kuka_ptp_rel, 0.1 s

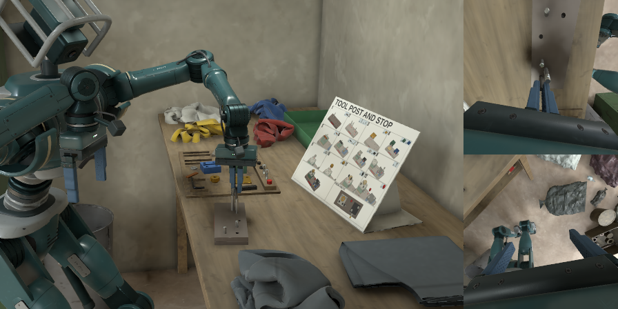R joints 134 81 -101 127 -64 112 -130, 290 -331 1059, 0 0 -100, 0 -100 0, 110. L joints 106 35 -115 97 -79 73 -26, 479 159 881, 1 0 -100, -99 -11 -1, 6. Torso joints 330. Base. Camera 857 -1369 1519, -24 92 -32, 97 25 0

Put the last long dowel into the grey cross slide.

L: PTP_REL {A1 -0.22, A2 -0.03, A3 -0.08, A4 -0.03, A5 -0.19, A6 -0.19, A7 0.04}
L: GRIP(0.3)
